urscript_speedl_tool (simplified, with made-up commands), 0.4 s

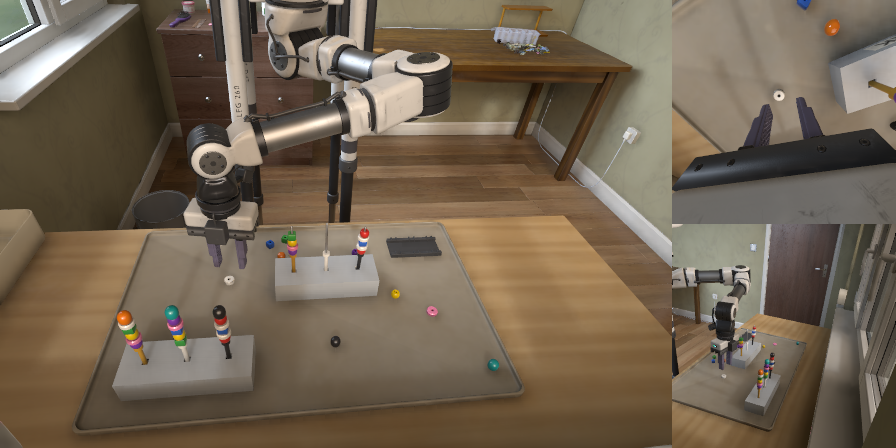R -168 520 519, 0 100 0, 100 0 -7, 35. Base. Camera 1366, 3 63 77, 100 -5 0

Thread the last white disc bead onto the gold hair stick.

speedl(in_tool([0.005, -0.016, 0.027, 0.00, 0.00, 0.00]), a=5)
rq_move(175)
set_base([0.000, 0.000, 0.000])
